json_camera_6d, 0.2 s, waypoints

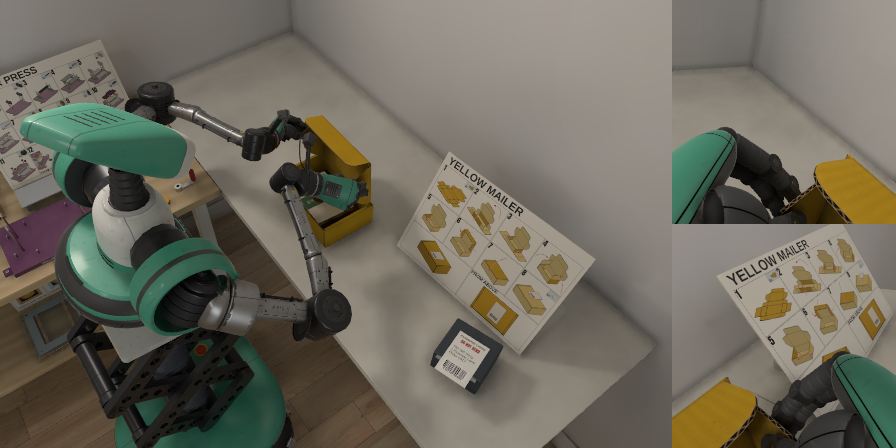R 58 -98 1444, 42 -8 90, 86 37 -37, 0, tips 19 39 124, 22 53 125, 7 50 125, -10 43 56, -22 42 51. L -82 -247 1558, 72 19 67, 29 79 -54, 0, tips 19 -38 124, 25 -52 124, 6 -49 124, -10 -42 56, -22 -42 50. Base. Camera 2061, -1 -61 -79
{"right": {"position": [0.058, -0.098, 1.444], "rotation": [0.300, -0.927, -0.227, 0.855, 0.367, -0.367], "gripper": 0.000, "thumb": [0.019, 0.039, 0.124], "index": [0.022, 0.053, 0.125], "middle": [0.007, 0.050, 0.125], "ring": [-0.010, 0.043, 0.056], "little": [-0.022, 0.042, 0.051]}, "left": {"position": [-0.082, -0.247, 1.558], "rotation": [0.628, -0.584, -0.514, 0.294, 0.790, -0.538], "gripper": 0.000, "thumb": [0.019, -0.038, 0.124], "index": [0.025, -0.052, 0.124], "middle": [0.006, -0.049, 0.124], "ring": [-0.010, -0.042, 0.056], "little": [-0.022, -0.042, 0.050]}, "base": [0.000, 0.000, 0.000]}

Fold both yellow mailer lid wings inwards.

{"right": {"position": [0.053, -0.100, 1.450], "rotation": [0.293, -0.929, -0.228, 0.861, 0.360, -0.359], "gripper": 0.000, "thumb": [0.016, 0.063, 0.113], "index": [0.021, 0.042, 0.121], "middle": [0.005, 0.038, 0.118], "ring": [-0.010, 0.043, 0.056], "little": [-0.022, 0.042, 0.051]}, "left": {"position": [-0.078, -0.241, 1.558], "rotation": [0.630, -0.578, -0.518, 0.284, 0.793, -0.539], "gripper": 0.000, "thumb": [0.016, -0.061, 0.114], "index": [0.021, -0.044, 0.121], "middle": [0.005, -0.039, 0.119], "ring": [-0.011, -0.042, 0.056], "little": [-0.021, -0.041, 0.051]}, "base": [0.000, 0.000, 0.000]}
